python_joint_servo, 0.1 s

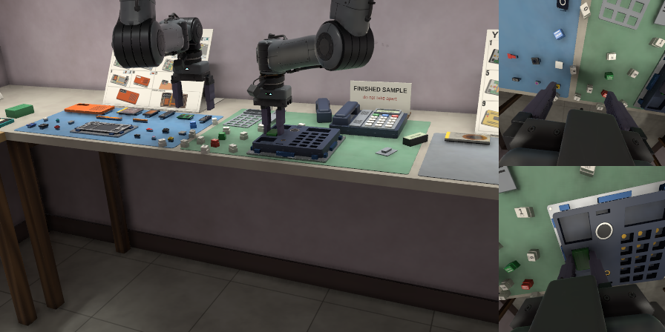R joints 0 -4 -53 81 27 -83 26, 291 64 38, 0 0 -100, 1 -100 0, 29. L joints -25 -8 16 118 -14 -91 -4, 271 301 101, 0 0 -100, 0 -100 0, 94. Torso joints 575. Base. Camera -986 -480 494, 83 41 -38, 42 -91 -6
right.servo_j([-0.006, -0.075, -0.928, 1.415, 0.465, -1.456, 0.461])
right.gripper.move(0.029)
left.servo_j([-0.439, -0.145, 0.287, 2.054, -0.247, -1.593, -0.075])
left.gripper.move(0.094)
torso.move(0.575)
base.move(0.000, 0.000, 0.000)

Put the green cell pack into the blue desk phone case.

right.servo_j([-0.006, -0.075, -0.928, 1.415, 0.464, -1.455, 0.461])
right.gripper.move(0.039)
